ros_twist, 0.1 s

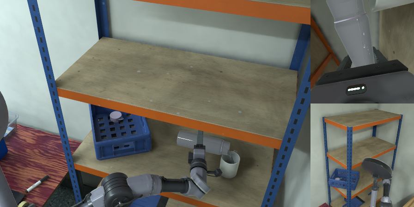R 780 149 130, 54 84 -2, 4 -4 -100, 67. Camera 162 -725 1150, 33 72 -62, 91 -42 0

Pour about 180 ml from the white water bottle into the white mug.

twist: {linear: {x: 0.002, y: 0.000, z: 0.007}, angular: {x: 0.02, y: 0.04, z: 0.00}}
gripper: {position: 0.057}
